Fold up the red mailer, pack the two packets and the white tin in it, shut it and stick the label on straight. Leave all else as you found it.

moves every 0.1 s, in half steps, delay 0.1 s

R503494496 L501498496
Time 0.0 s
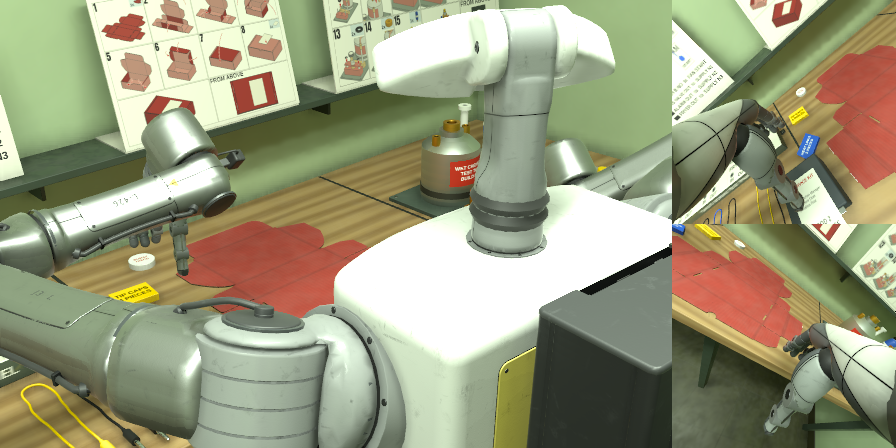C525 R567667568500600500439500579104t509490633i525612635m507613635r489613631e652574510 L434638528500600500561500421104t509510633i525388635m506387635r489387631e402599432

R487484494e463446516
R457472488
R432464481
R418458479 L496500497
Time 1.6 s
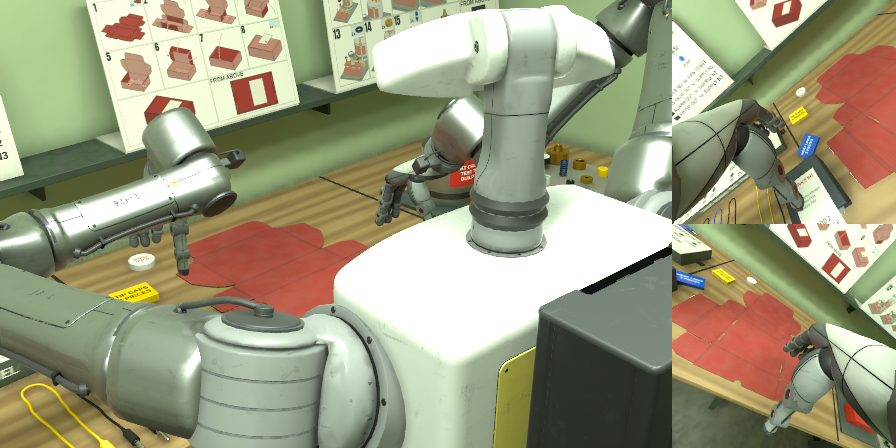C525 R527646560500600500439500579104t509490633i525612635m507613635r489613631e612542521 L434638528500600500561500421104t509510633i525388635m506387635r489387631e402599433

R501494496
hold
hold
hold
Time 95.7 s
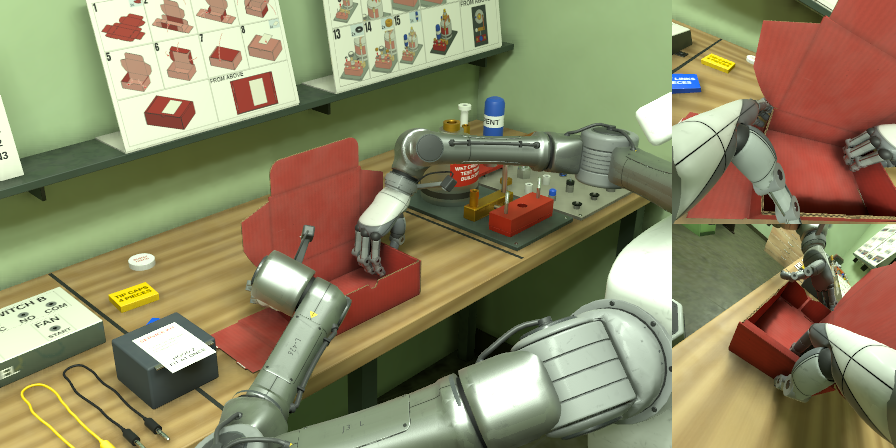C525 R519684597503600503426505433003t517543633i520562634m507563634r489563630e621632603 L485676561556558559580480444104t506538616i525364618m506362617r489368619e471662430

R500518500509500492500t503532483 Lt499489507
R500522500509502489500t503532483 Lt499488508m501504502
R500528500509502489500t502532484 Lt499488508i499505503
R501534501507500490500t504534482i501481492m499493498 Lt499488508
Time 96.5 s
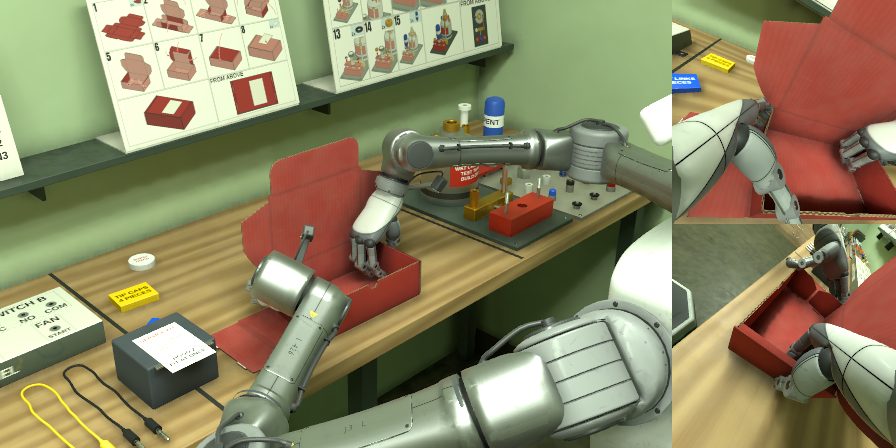C525 R519685597513598514427519435003t517541633i522560633m506561632r489561629e615629602 L486676561556558559580480444104t506537617i525364617m506362617r489368619e471662430

R508520506490502507500t504536482i500483493r500499500 Lt499493505i499503502
R508508506486500514500t504535482 Lt499492505
R508498506484500515500t504535482 Lt499491506i499503502m500503502
R506496503489500511500t504534482r500497499 Lt499490507i499504502
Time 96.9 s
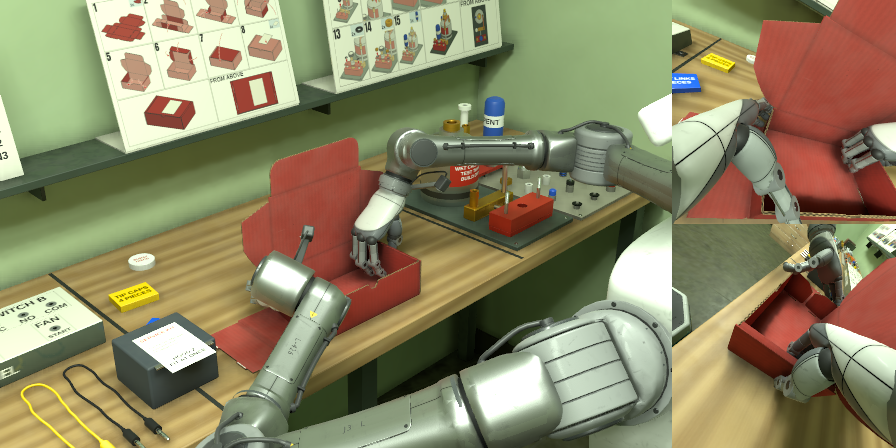C525 R519684597508599508426511434003t517542633i525561634m506562633r489562630e618631603 L485676561556558559580480444104t506538616i525364618m506362617r489368619e471662430

R504496501t504534482i496481491r500496499 Lt499489507m500503501
Rt504533482m500492496 Lt499488508i499504502
Rt504533483r500495498 Lt499487508m500504501
Rt504533483i500480491 Lt499486509i499505503
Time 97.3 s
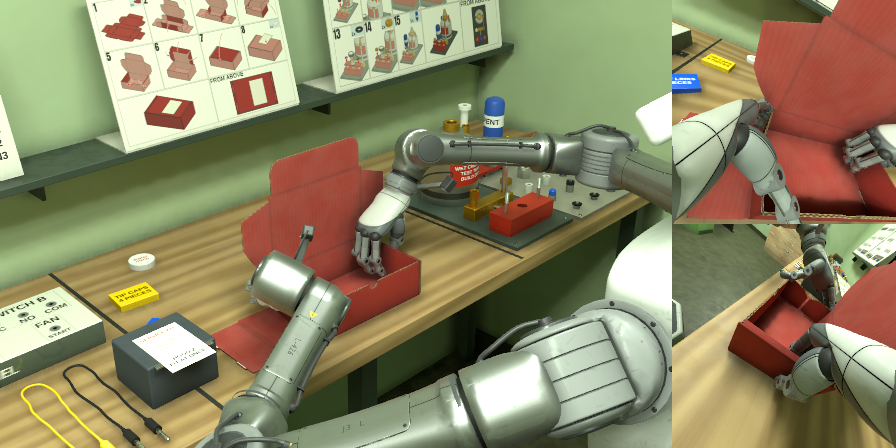C525 R519684597503600503425504434003t517543633i522562634m506563634r489563631e621633603 L485676561556558559580480444104t506538616i525366618m506363617r489368619e471662430

Rt504533483 L501512501501502501500t499488507i499503502m500502501r500498499
Rt504533483 L501508501501504499500t499495504i499498499m500499499r500494495
Rt504533483 L503506503500506497500t500501499i499494495m500495496r500492493
Rt504533483 L501502504496506496500t500503498i500493494m500495496r500492492
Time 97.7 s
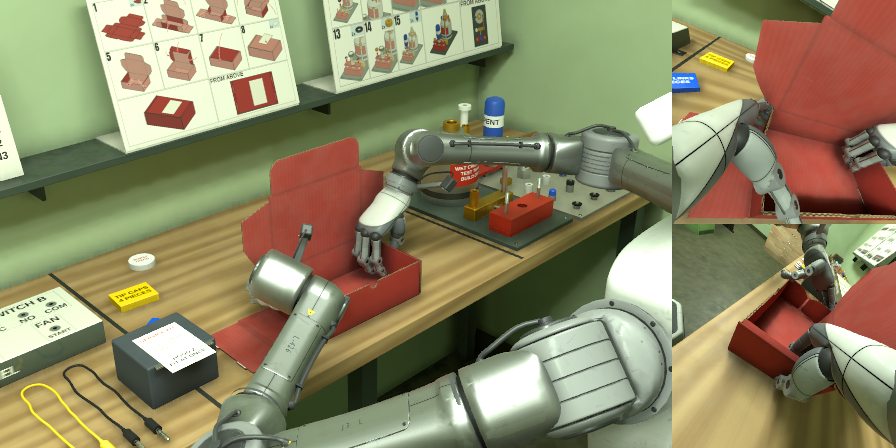C525 R519684597503600503425504434003t517543633i524562634m507563634r489563631e621633603 L486676561558558558579478443104t506536617i525364618m506362616r489366617e471661430

Rt504533483 L494500497496506496500t500503498i500495495m500497497r500494494
Rt504533483 L486498486499508496500t500502498
Rt504533483 L476496470500510497500t500501499
Rt504533483 L466494457500512500500i500500501
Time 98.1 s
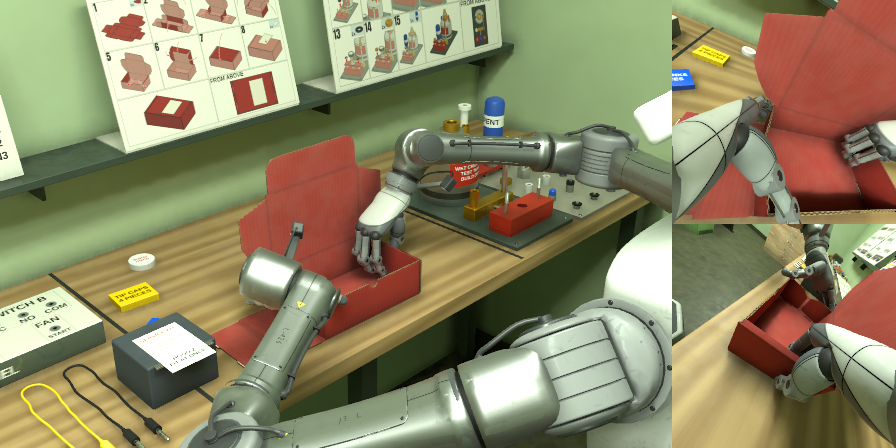C525 R519684598503600503425504434003t517543633i524562634m507563633r489562631e621633603 L485676561563557553575473440104t506539615i525357611m506357612r488357609e469657430

Rt504533483 L474494442499516501500
Rt504533483 L493490428500522500500
Rt504533483 L505482436500530508500
Rt504533483 L503472455500538523500
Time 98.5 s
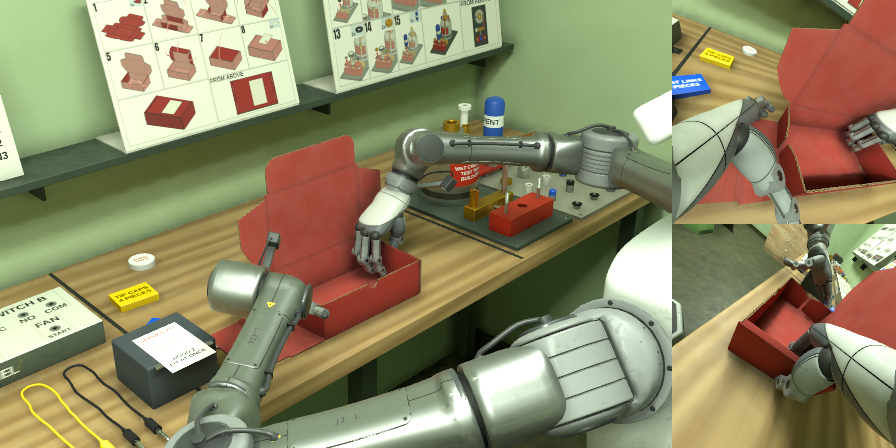C525 R519684598503600503425504434003t517543633i524562634m507562633r489562631e621633603 L480675549569557545567473431104t506539614i525357612m506357612r489356608e467649418

Rt504533483 L499462476501544533500
Rt504532483m499491496 L496458490501546535500
Rt504532483 L494456497501546535500
Rt504532483 L496456499501544535500
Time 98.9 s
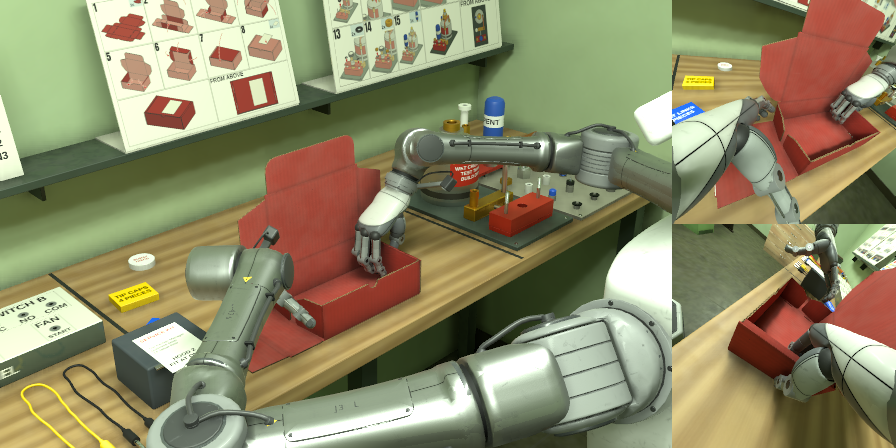C525 R519684598503600503425504434003t517543633i524562634m506562633r489562630e621633603 L480669541566571525548486413104t506539614i525357612m506357612r489356608e465640417

Rt504533483 L497458497503544537500
Rt504532483 L497460497503546537500
Rt504532483 L497460497501546535500
Rt504532483 L499460499503544534500
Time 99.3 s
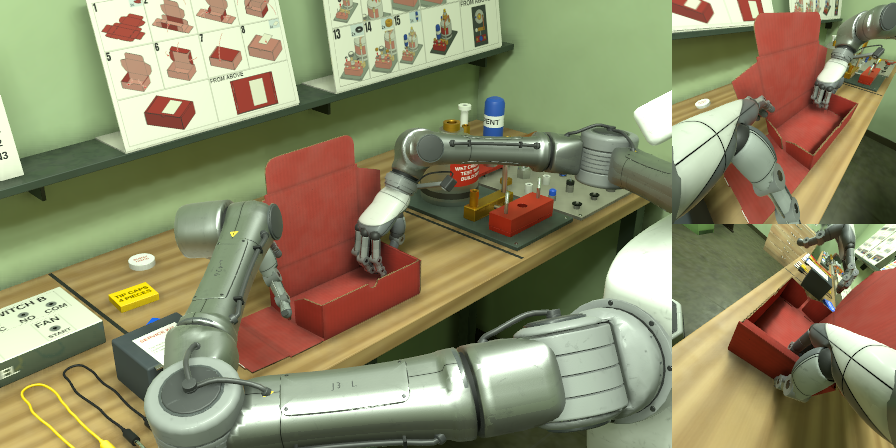C525 R519684597503600503425504434003t517543633i524562634m506562633r489562630e621633603 L478661540550586507518497402104t506539614i525357612m506357612r489356608e464633424

Rt504532483 L500470497503532525500
Rt504532483 L500486497501514513500
Rt504532484
Rt503532484
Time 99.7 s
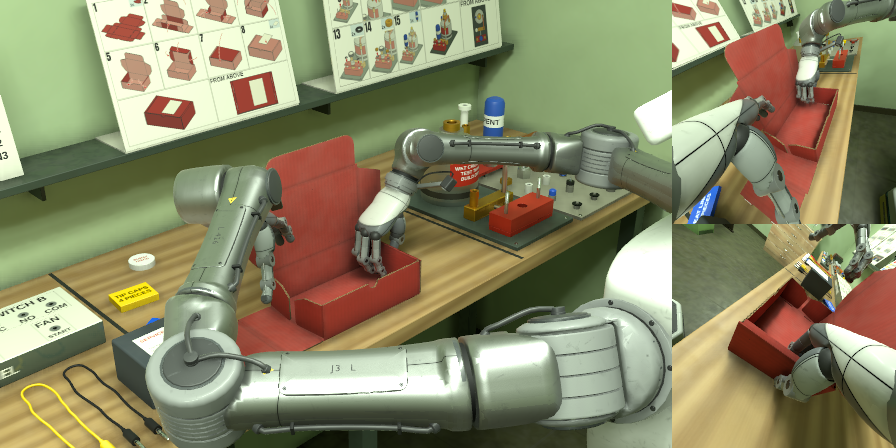C525 R519684598503600503425504434003t517543633i524562634m506562633r489562630e621633603 L476655539534594498495500400104t506539614i525357612m506357612r489356608e464629430

Rt503532484
Rt503532484
Rt503532484
Rt503532484 L503498497
Rt503532484 L504496496
Rt503532484
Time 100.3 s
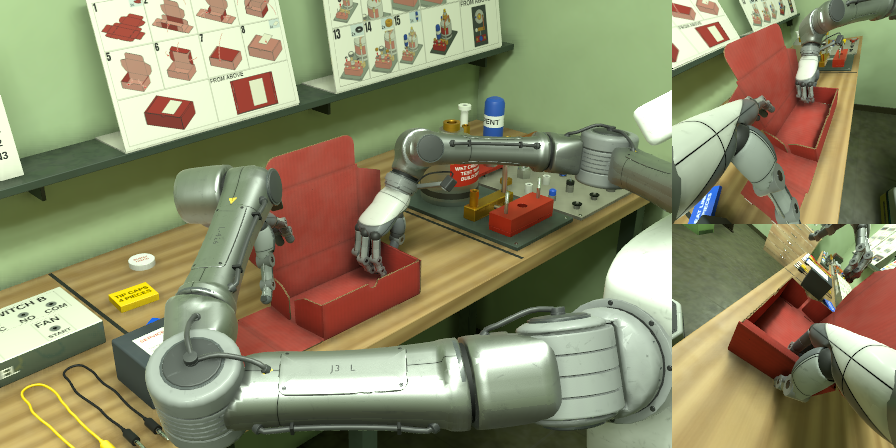C525 R519684598503600503425504434003t517542633i524562634m506562633r489562630e621633603 L476655539534594498495500400104t506539614i525357612m506357612r489356608e464629430

Rt503532484
Rt503532484
Rt503532484 Lt500499500
Rt503532484 Lt501488508i501498499m500498501
Rt503532484 Lt507447522i502496498m500491502r499498501
Rt503532484 Lt514405515i503491495m499483500r496492500
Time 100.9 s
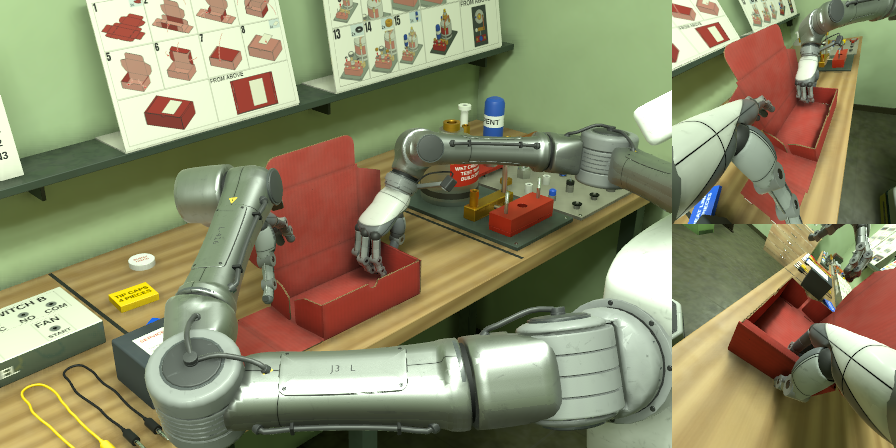C525 R519684598503600503425504434003t517542633i524562634m506562633r489562630e621633603 L476655539534594498495500400104t507531620i525356612m506355612r488356608e464629429

Rt503532484 Lt520385485i503491494m499483498r494490498
Rt503532484 Lt517415470m499490497r494493498
Rt503532484 Lt510454472i501497498m499499502r497499501
Rt503532484 Lt503486489i500499500m500501502
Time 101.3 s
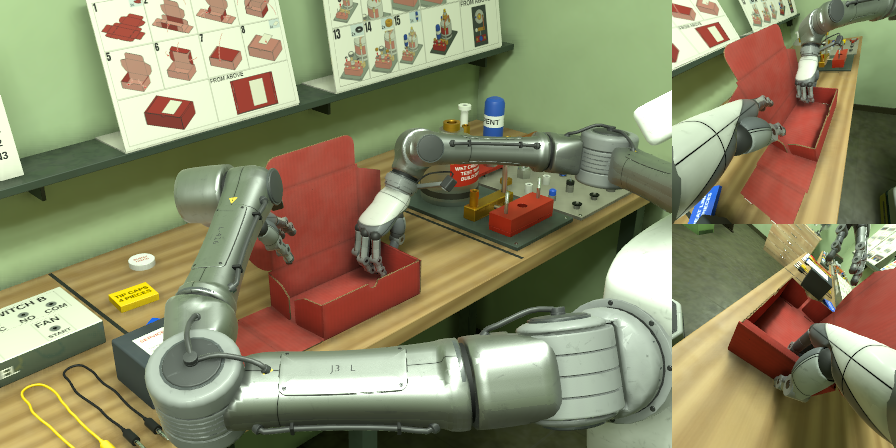C525 R519684598503600503425504434003t517542633i524562634m506562633r489562630e621633603 L476655539534594498495500400052t527409614i529346605m505335610r482345606e464629429

Rt503532484 Lt500499498i495514514m499512511r500504504
Rt503532484 Lt498513500i489546531m499557523r501528518
Rt503532484 Lt496530491i490579530m500601499r504583513
Rt503532484 Lt494545481i496581513m502594460r507601470
